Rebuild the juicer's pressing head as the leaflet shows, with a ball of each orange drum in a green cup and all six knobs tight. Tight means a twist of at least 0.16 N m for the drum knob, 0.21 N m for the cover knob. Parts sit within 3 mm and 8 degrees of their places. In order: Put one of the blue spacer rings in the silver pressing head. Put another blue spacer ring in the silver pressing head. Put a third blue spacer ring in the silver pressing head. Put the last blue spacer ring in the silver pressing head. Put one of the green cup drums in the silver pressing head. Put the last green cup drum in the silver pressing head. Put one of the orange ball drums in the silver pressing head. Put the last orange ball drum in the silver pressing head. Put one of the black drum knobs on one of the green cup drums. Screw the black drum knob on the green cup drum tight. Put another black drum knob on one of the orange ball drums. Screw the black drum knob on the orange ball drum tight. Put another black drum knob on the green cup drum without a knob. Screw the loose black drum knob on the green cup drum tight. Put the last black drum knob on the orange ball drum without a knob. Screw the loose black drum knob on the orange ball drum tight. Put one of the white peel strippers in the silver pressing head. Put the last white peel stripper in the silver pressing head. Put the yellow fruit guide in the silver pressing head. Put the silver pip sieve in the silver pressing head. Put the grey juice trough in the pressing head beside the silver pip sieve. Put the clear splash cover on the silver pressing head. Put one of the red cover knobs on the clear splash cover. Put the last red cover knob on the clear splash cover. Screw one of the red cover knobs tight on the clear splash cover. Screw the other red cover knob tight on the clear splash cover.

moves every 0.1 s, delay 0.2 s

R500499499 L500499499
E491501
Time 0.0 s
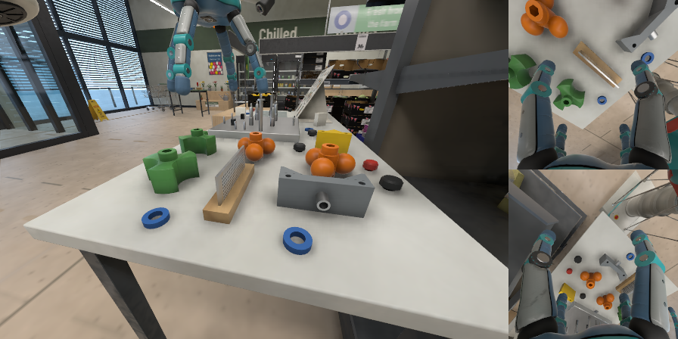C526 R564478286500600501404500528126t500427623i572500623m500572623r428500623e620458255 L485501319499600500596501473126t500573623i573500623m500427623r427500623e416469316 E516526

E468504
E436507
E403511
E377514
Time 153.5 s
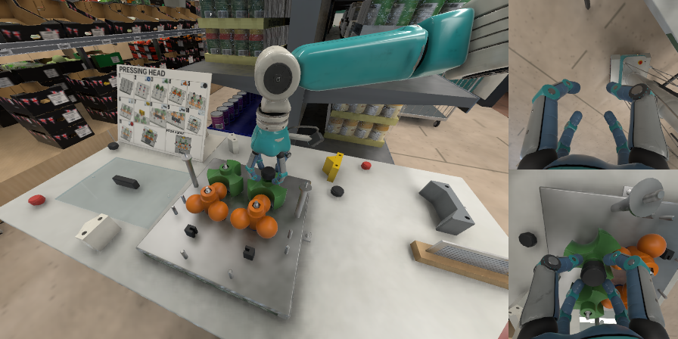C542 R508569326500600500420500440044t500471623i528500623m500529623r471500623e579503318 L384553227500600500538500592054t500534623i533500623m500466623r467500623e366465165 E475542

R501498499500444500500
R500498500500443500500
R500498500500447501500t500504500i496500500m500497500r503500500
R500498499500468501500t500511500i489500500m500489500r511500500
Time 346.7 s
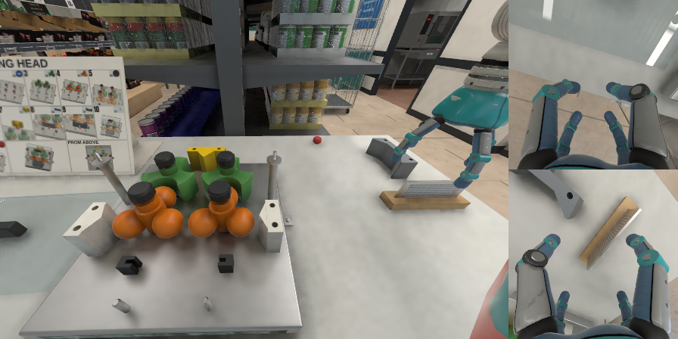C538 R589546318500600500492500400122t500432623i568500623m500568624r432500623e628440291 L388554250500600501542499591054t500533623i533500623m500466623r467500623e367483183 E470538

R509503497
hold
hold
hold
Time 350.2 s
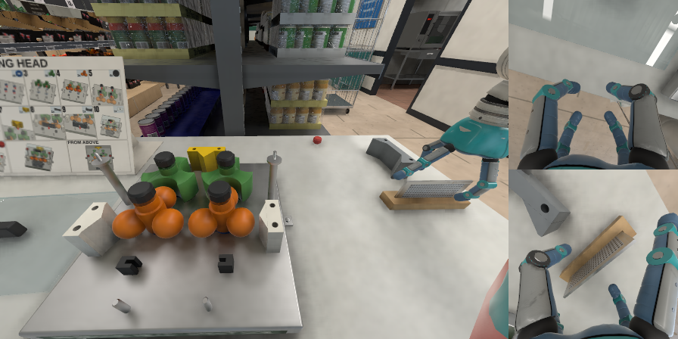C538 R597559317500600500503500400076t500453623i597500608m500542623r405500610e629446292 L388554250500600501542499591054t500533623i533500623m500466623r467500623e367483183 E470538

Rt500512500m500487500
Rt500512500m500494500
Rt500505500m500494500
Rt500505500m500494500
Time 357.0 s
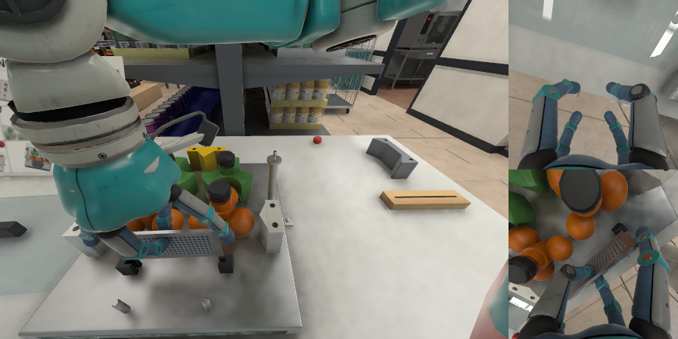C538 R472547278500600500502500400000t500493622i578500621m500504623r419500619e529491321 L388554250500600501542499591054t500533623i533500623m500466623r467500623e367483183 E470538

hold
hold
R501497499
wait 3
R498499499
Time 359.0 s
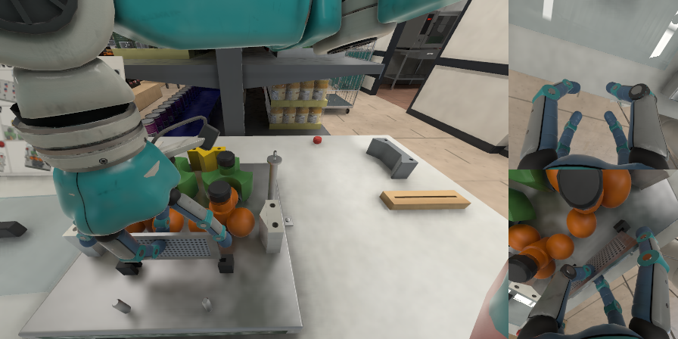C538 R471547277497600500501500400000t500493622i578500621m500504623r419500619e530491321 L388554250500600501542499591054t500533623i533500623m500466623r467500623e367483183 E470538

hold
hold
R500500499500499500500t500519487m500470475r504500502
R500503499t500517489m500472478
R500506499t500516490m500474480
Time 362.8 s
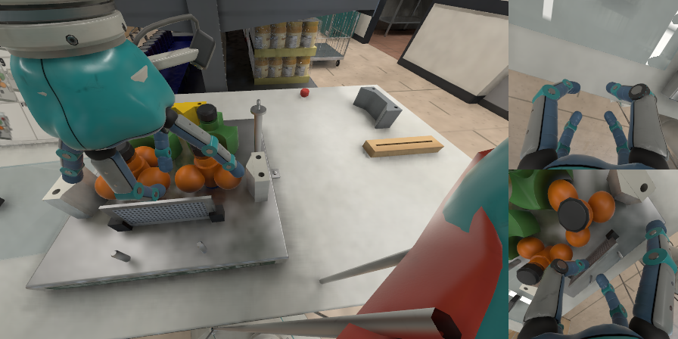C550 R474536281497600500505500400023t500481623i589500614m500517623r409500613e526484330 L387550243500600501534499594054t500533623i533500623m500466623r467500623e371478174 E465550

R547477533499509499500t500489500i503500498m500512500
R545480536499509499500t500496500m500504500r498500498
R544483539500508499500t500489500m500511500
R543485540500508500500t500496500m500505500
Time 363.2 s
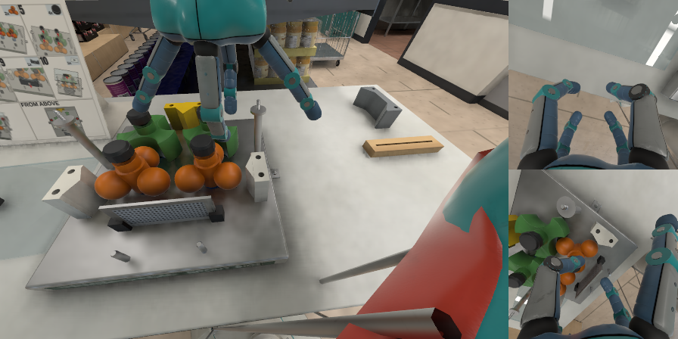C550 R494526295498600499492499400040t500473623i596500609m500526623r405500610e548477339 L387550243500600501534499594054t500533623i533500623m500466623r467500623e371478174 E465550

R541489539500508500500t500489500m500512500
R541494538500508499500t500497500m500504500
R543500537500508499500t500490500m500511500
R546505536500508499500t500496500m500504500
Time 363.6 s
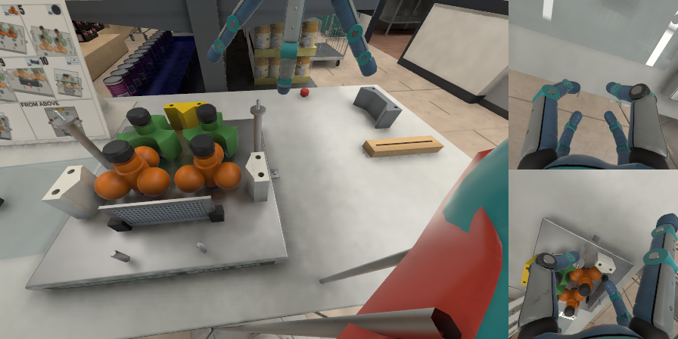C550 R512521312498600500481499402059t500464623i596500609m500536623r404500609e576468340 L387550243500600501534499594054t500533623i533500623m500466623r467500623e371478174 E465550

R548509535500508500500t500489500m500511500
R549512535500509500500t500497500m500504500
R549514533500509499500t500490500m500511500
R549516532500508499500t500497500m500504500
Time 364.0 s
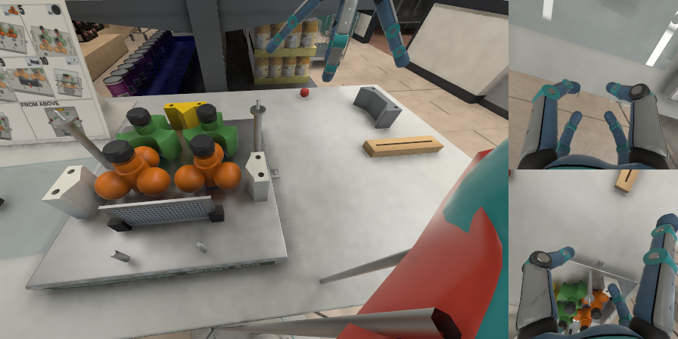C550 R532524328498600500469499405076t500455623i596500609m500544623r404500609e601461331 L387550243500600501534499594054t500533623i533500623m500466623r467500623e371478174 E465550

R549518532500508500500t500489500m500511500
R549519531501509500500t500497500m500504500
R550520530501509500500t500490500m500511500
R549521530500508499500t500498500m500503500
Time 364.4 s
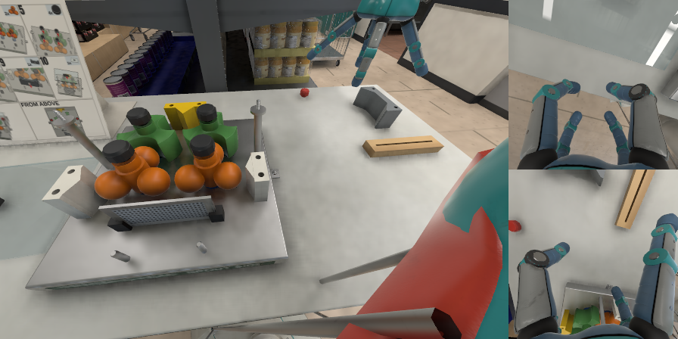C550 R553532342499600499457499410093t500447623i596500609m500553623r404500609e615453319 L387550243500600501534499594054t500533623i533500623m500466623r467500623e371478174 E465550

R549521530500508499500t500490500m500510500
R548521529501509500500t500496500m500502500
R545520527501508500500t500491500m500509500
R539518523500507499500t500491500m500511499
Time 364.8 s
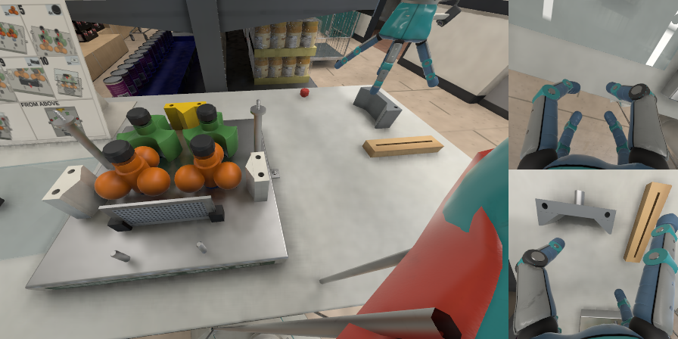C550 R574541355500600499446499416109t500439623i596500609m500561624r404500609e620451314 L387550243500600501534499594054t500533623i533500623m500466623r467500623e371478174 E465550

R527514516500505499500t500491500
R515509509501503500500
R507504503
hold
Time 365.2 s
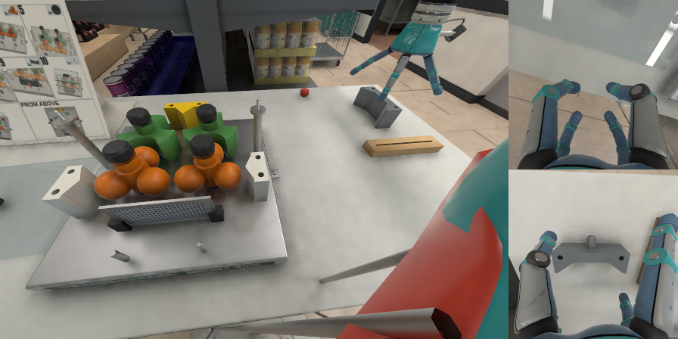C550 R588549364500600500439500421126t500428623i596500609m500572623r404500609e620454314 L387550243500600501534499594054t500533623i533500623m500466623r467500623e371478174 E465550

hold
R500498500
hold
Ri497500503r503500503
Ri490500508r510500508
Ri482500512r518500512
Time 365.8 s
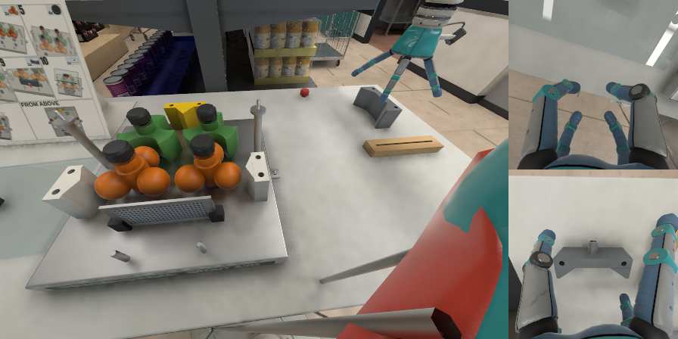C550 R589550365500600500439500421126t500427623i596500609m500573623r404500609e620454314 L387550243500600501534499594054t500533623i533500623m500466623r467500623e371478174 E465550

Ri480500512r520500512
hold
Rr508500504
hold
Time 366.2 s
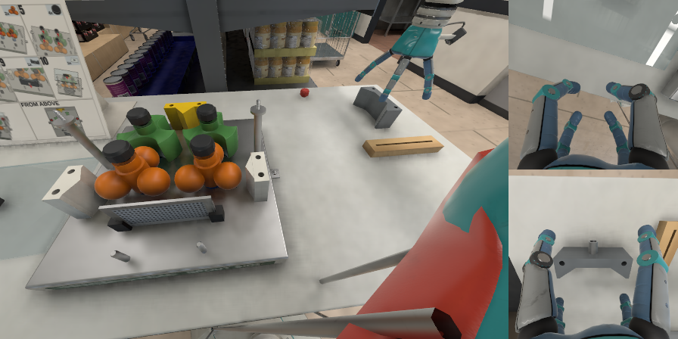C550 R589550365500600500439500421126t500427623i578500621m500573623r422500621e620454314 L387550243500600501534499594054t500533623i533500623m500466623r467500623e371478174 E465550

hold
Rt500503500i496500500m500497501r504500500
R500499500t500506502i490500503m500490503r510500503
R501501500t500503500i497500500m500496501r503500500
R501502500t500509499i492500499m500490499r508500499
R501502500t500509498i492500498m500492498r508500498
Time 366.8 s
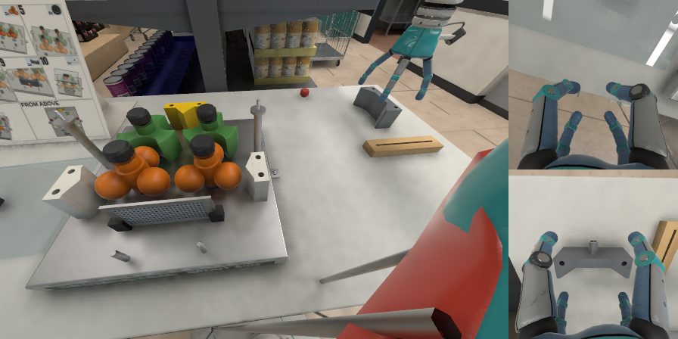C550 R589550365500600500439500421123t500431624i568500625m500568624r432500625e620454314 L387550243500600501534499594054t500533623i533500623m500466623r467500623e371478174 E465550

R500502500500501500500t500509499i491500499m500491499r509500499
R500503500t500507499i490500499m500489499r510500499
R501504500t500506500i488500500m500488500r511500500
R501509499t500506500i488500500m500488500r512500500
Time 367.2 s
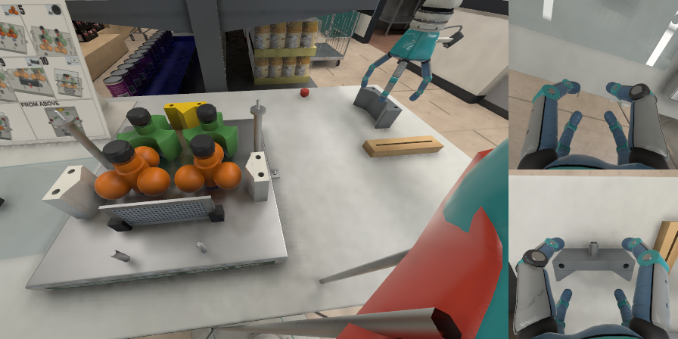C550 R589552365500600500438500422103t500441623i558500623m500558623r442500623e620455315 L387550243500600501534499594054t500533623i533500623m500466623r467500623e371478174 E465550

R501513499t500507500i488500500m500487500r512500500
R501513499t500507500i488500500m500488500r512500500e496506505
R500510500t500508500i488500500m500488500r512500500
R499505500t500508500i489500500m500495500r511500500
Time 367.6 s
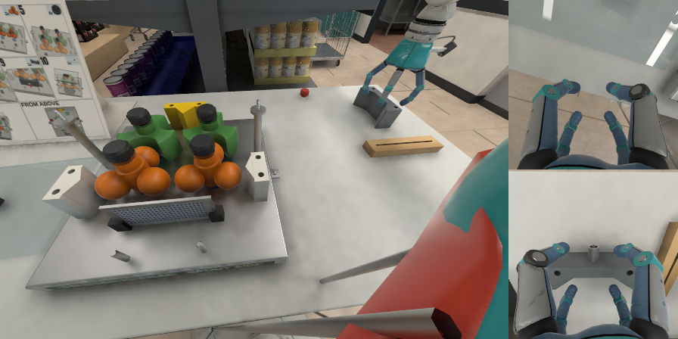C550 R590556365500600500438500422080t500450623i544500623m500543623r456500623e620458316 L387550243500600501534499594054t500533623i533500623m500466623r467500623e371478174 E465550

Rt500509500i495500500m500495500r505500500
Rt500512500i496500500m500496500r504500500
Rt500504500i493500499m500493499r507500499
Rt500510497i480500494m500481494r520500494
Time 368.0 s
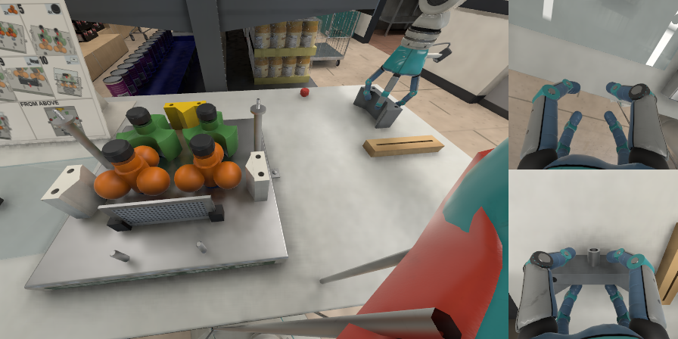C550 R590559365500600500438500422061t500460623i534500623m500535623r466500623e619459317 L387549243500600501534499594054t500533623i533500623m500466623r467500623e371478174 E465550

R501498500t500506500i494500500m500494500r506500500
Rt500511500i491500501m500491501r509500501
Rt500509502i493500503m500494503r499500503
Rt500510501i491500501m500491501r496500501
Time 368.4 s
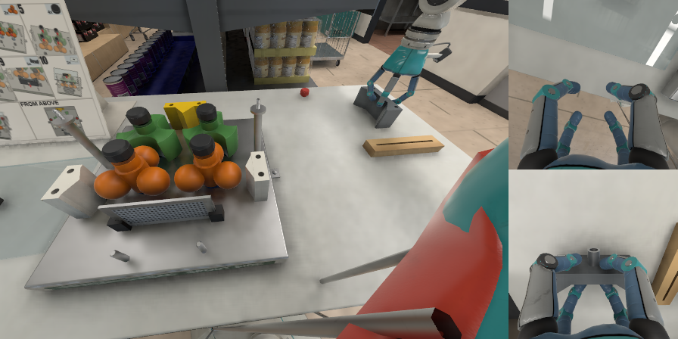C550 R590559365500600500438500422039t500470622i522500621m500523621r478500622e619459317 L387549243500600501534499594054t500533623i533500623m500466623r467500623e371478174 E465550

Rt500511500i501500500m500501500
Rt500506496i487500493m500488493r514500494
Rt500512492i474500484m500475485r529500486
Rt500517487i466500475m500465475r536500478
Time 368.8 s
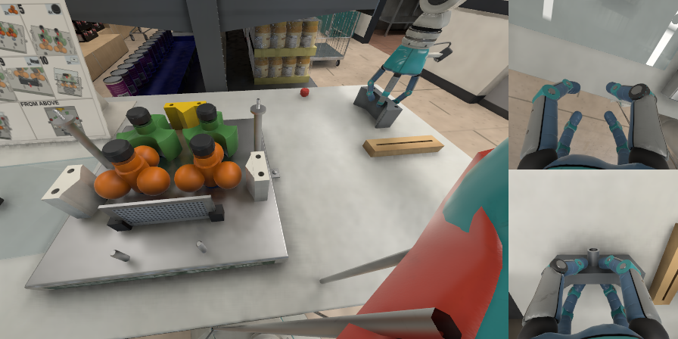C550 R590558365500600500438500422026t500481624i520500624m500521624r475500623e619459317 L387549243500600501534499594054t500533623i533500623m500466623r467500623e371478174 E465550

R500497499i468500477m500467478r530500481
R500492500t500516490
R500487500i468500478m501469479
R500485500m501469479
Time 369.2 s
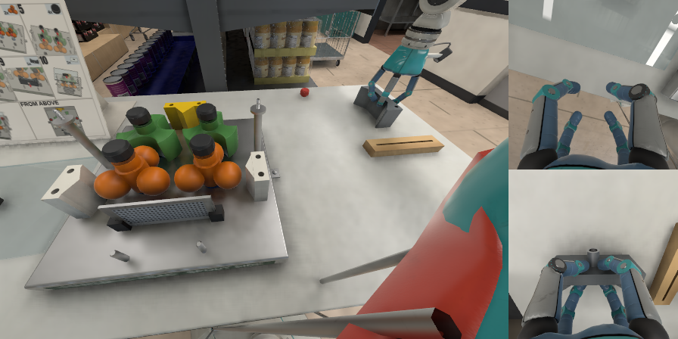C550 R590558365500600500438500422022t500483621i518500623m500519622r481500622e619459317 L387549243500600501534499594054t500533623i533500623m500466623r467500623e371478174 E465550

R500486499i468501478m501468478
R500490499i468501478m501468478r530501481
Ri468501478m502468478r530501481
Ri468501478m502468478r530501481
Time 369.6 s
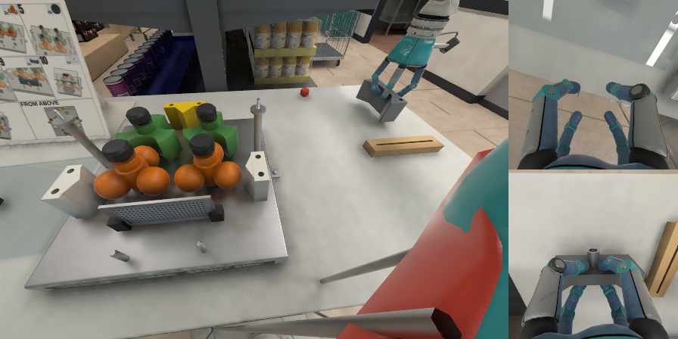C550 R589553365500600500438500422022t500483621i518500623m500519622r481500622e619456316 L387549243500600501534499594054t500533623i533500623m500466623r467500623e371478174 E465550

Ri468501478m502468478r530501481
Ri468501478m502468478r530501481 E502500
Rt500515491i468501478m502468478r530501481 E517501
Ri468501478m503468478r530501481 E546503
Ri468502478m503468478r530501481 E581506
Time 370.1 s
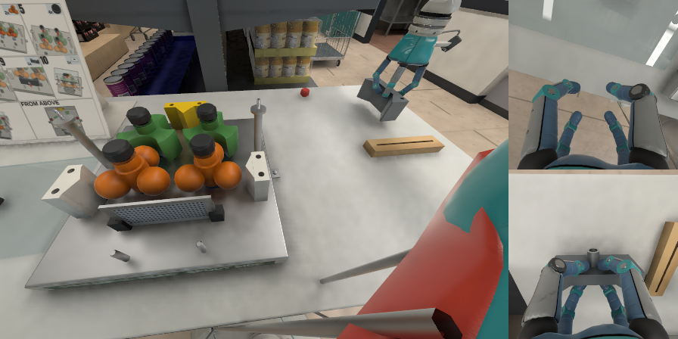C550 R590553364500600500437500422022t500483621i518500623m500518622r481500622e620456315 L387549243500600501534499594054t500533623i533500623m500466623r467500623e371478174 E465550

Ri468502478m503468478r530501481 E611509
Ri468502478m503468478r530502481 E628510
Ri468502478m503468478r530502481 E630511
Ri468502478m504468478r530502481 E616509
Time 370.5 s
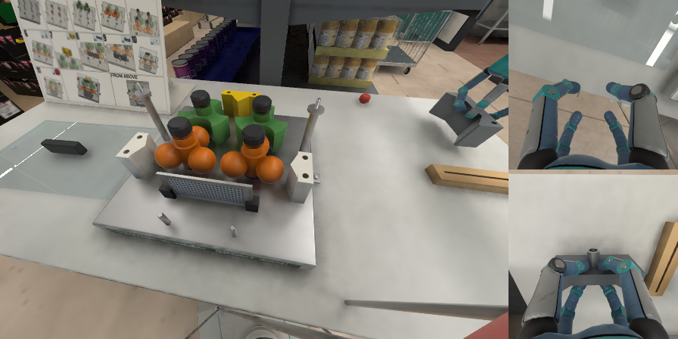C551 R630553327500600500415500447022t500483621i518500623m500518622r481500622e642455270 L398549281500600500564499577054t500533623i533500623m500466623r467500623e360478221 E485552

Rt501515492i468502478m504468478r530502481 E587507
Rt501515492i468502478m504468478r530502481 E551504
Rt501515492i468502478m504468478r530502481
Rt501515492i468502478m504468478r529502481
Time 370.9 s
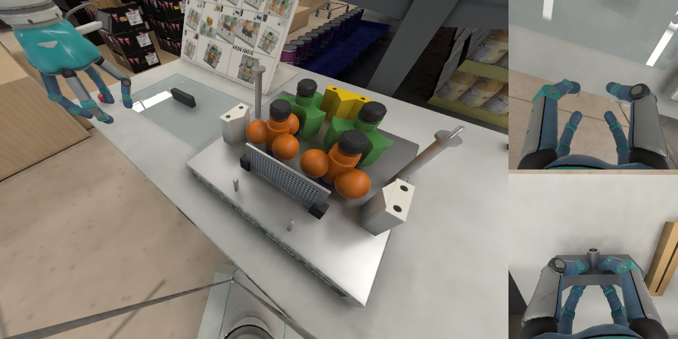C554 R660552257500600500400500492022t500483621i518500623m500518622r481500622e644455202 L432548322500600500592499540054t500533623i533500623m500466623r467500623e371477287 E512554

Rt501515491i468502477m504468477r529502480
Rt501515492i468502478m504468478r529502481
Rt501515492i468502478m504468478r529502481
Rt501515492i468502478m505468478r529502481
R499497500499501500500t501515491i468502477m505468477r529502481
